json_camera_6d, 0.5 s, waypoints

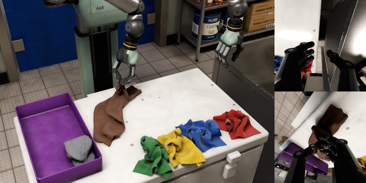R -66 -47 1456, -24 89 38, 96 28 -6, 0, tips 0 -6 143, 23 5 144, 0 12 147, -23 4 145. L 394 -138 1473, 1 79 61, 90 -27 33, 34, tips 0 26 145, 23 -25 147, 0 -25 147, -23 -25 147. Base. Camera 1780, 0 -80 -60
{"right": {"position": [-0.066, -0.047, 1.456], "rotation": [0.155, -0.353, 0.923, 0.960, 0.276, -0.056], "gripper": 0.000, "thumb": [0.000, -0.006, 0.143], "index": [0.023, 0.005, 0.144], "middle": [0.000, 0.012, 0.147], "ring": [-0.023, 0.004, 0.145]}, "left": {"position": [0.394, -0.138, 1.473], "rotation": [-0.425, -0.546, 0.722, 0.905, -0.266, 0.332], "gripper": 0.034, "thumb": [0.000, 0.026, 0.145], "index": [0.023, -0.025, 0.147], "middle": [0.000, -0.025, 0.147], "ring": [-0.023, -0.025, 0.147]}, "base": [0.000, 0.000, 0.000]}

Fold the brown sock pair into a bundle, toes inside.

{"right": {"position": [-0.087, -0.074, 1.393], "rotation": [0.134, -0.275, 0.952, 0.947, 0.320, -0.041], "gripper": 0.000, "thumb": [0.000, -0.001, 0.141], "index": [0.023, 0.005, 0.144], "middle": [0.000, 0.005, 0.144], "ring": [-0.023, 0.005, 0.145]}, "left": {"position": [0.394, -0.138, 1.473], "rotation": [-0.426, -0.546, 0.722, 0.905, -0.266, 0.333], "gripper": 0.034, "thumb": [0.000, 0.027, 0.145], "index": [0.023, -0.025, 0.147], "middle": [0.000, -0.025, 0.147], "ring": [-0.023, -0.025, 0.147]}, "base": [0.000, 0.000, 0.000]}
